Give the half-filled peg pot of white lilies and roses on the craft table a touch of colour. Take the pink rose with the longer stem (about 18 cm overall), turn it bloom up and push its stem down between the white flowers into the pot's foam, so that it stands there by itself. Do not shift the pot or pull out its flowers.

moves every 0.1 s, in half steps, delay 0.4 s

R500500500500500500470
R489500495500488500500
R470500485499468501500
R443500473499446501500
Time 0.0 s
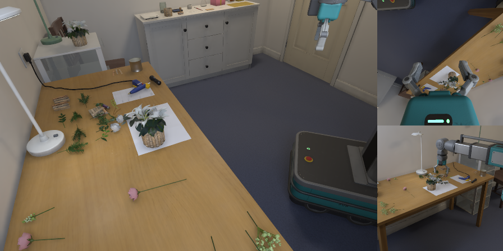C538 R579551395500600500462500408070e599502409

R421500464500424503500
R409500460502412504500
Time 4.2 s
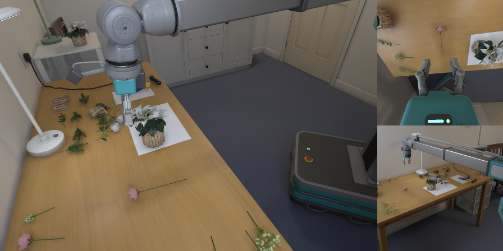C538 R460572357486599494468501595040e489523371

R500556500e500542497
R500556500e501544499
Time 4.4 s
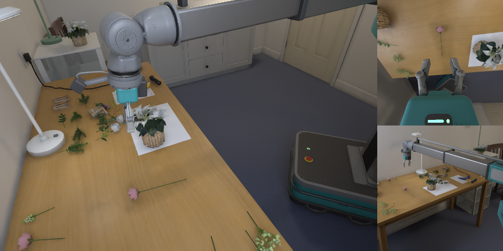C538 R460577357486599494468501595040e489528371

R500556500e501544499
R500554500e501542499
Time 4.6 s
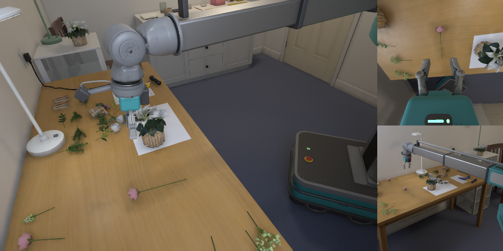C538 R460582357486599495468501595040e489533371

R500556500e501544499
R500554500e501544499
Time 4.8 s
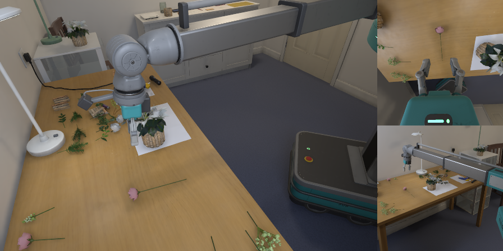C538 R460588357486599495468501595040e489538371

R500554500e501544499
R500554500e501542499
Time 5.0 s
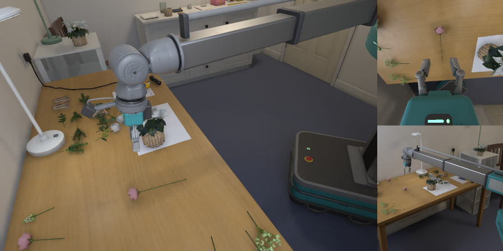C538 R460592357486599494468501595040e489543371

R500556500e501544499
R500554500e501544499
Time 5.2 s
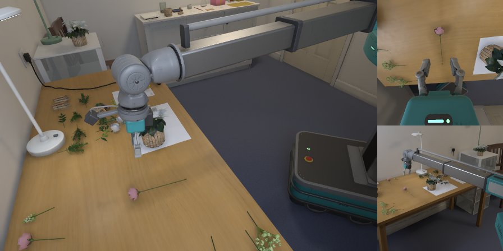C538 R460597357486599494468501595040e489548371

R501556501e501544499
R501554501e501544499
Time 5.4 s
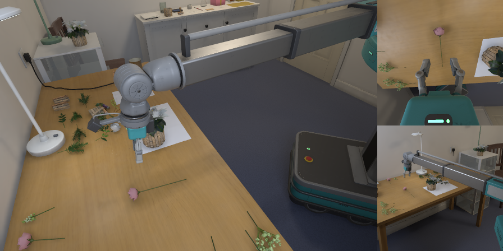C538 R460602357486599494468501595040e489553371

R500548500e501544499
R500538500e503540500
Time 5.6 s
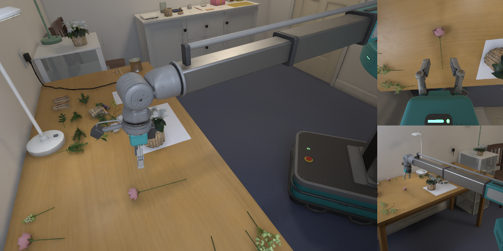C538 R460607357486599494468501595040e489558371

R500526500e501526499
R500512500e501512499
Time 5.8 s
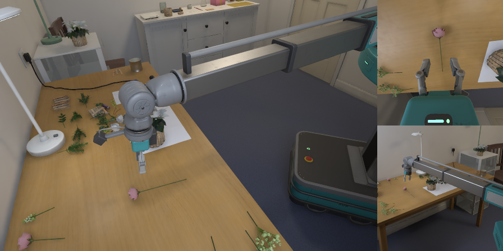C538 R460612357486599494468501595040e489563371

R500502500
hold
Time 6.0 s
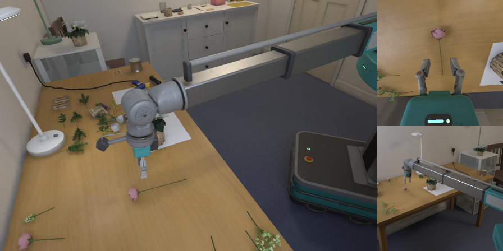C538 R460617357486599494468501595040e489568371

hold
hold
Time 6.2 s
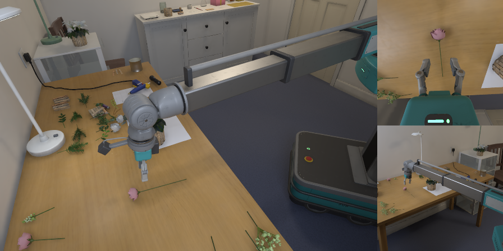C538 R460620357486599494468501595040e490571371

hold
R500506500e501506499
R500520500e501520499
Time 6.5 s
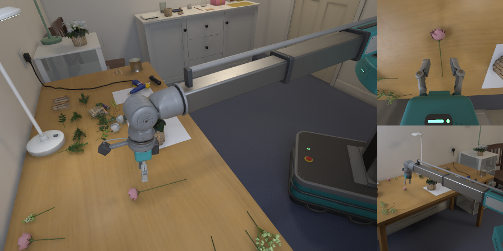C538 R460620357486599494468501595040e490572371

R500538500e500534497
R500550500e500544497
R500556500e499544499
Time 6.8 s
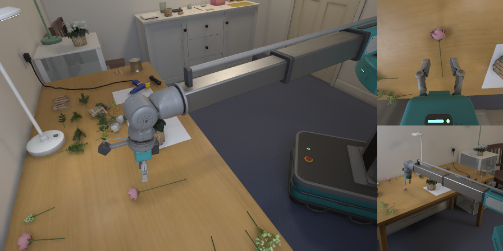C538 R460620357486599494468501595040e490572371

R500556500e500544497
R500554500e500542497
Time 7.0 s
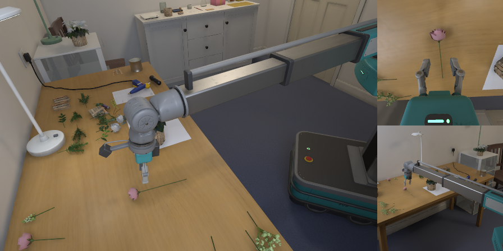C538 R460623357486599494468501595040e490573371

R500552500e501544499
R500542500e503542500
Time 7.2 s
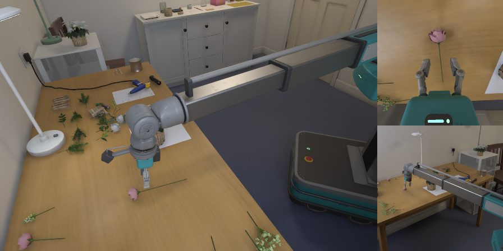C538 R460628357486599494468501595040e490578371

Re503524500
hold
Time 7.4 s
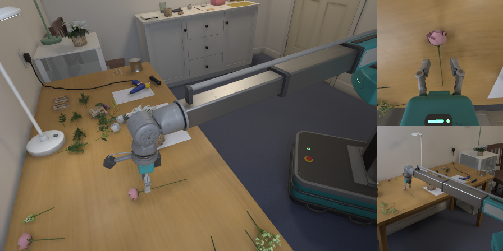C538 R460633357486599494468501595040e489583371

hold
R500500500
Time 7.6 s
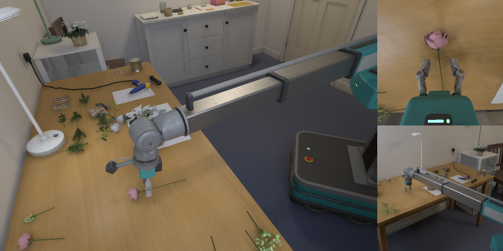C538 R460638357486599494468501595040e489588371

hold
R500500500500500500460
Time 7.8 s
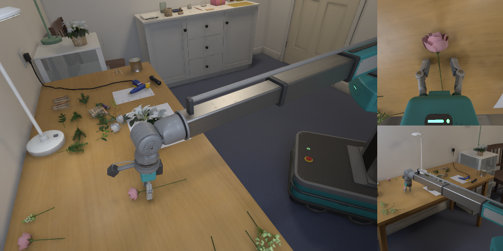C538 R460640357486599494468501595040e490592371

hold
hold
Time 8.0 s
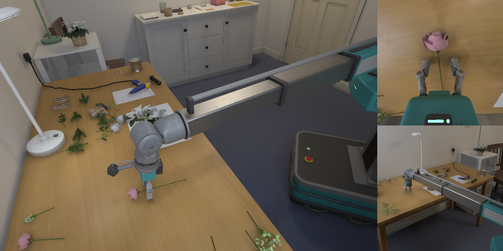C538 R460640357486599494468501595040e490591371

hold
hold
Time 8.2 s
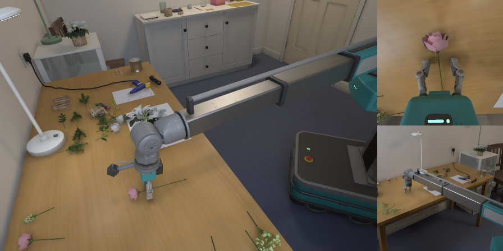C538 R460640357486599494468501595040e490592371

hold
hold
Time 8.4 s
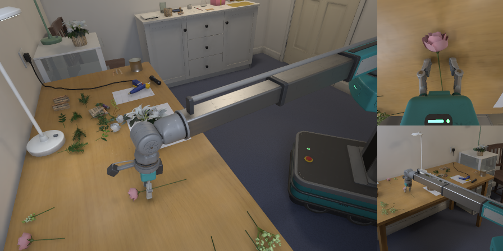C538 R460640357486599494468501595032e489592371

hold
hold
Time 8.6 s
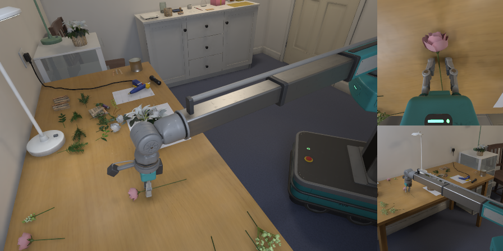C538 R460640357486599494468501595016e489592371

hold
hold
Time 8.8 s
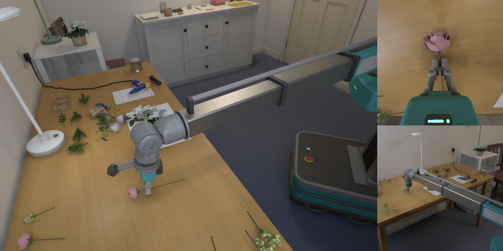C538 R460640357486599494468501595002e489592371

hold
R500496500
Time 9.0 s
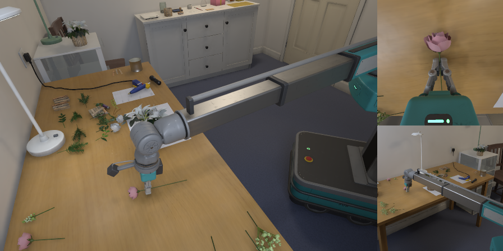C538 R460640357486599494468501595001e489592371

R500486500e501486499
R503470500e501470499
R503454500e503460500
R500444500e503456500
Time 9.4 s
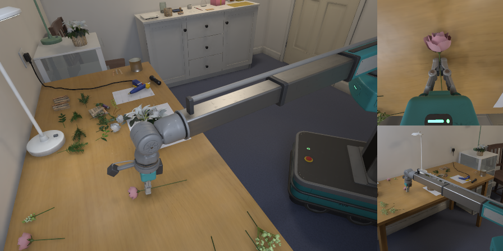C538 R460640357486599494468501595001e489592371

R500442500e503456500
R500444500e503456500
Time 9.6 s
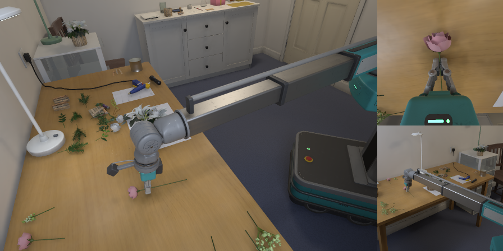C538 R460639357486599494468501595001e489590371

R500444500e500456500
R500452500e499456499
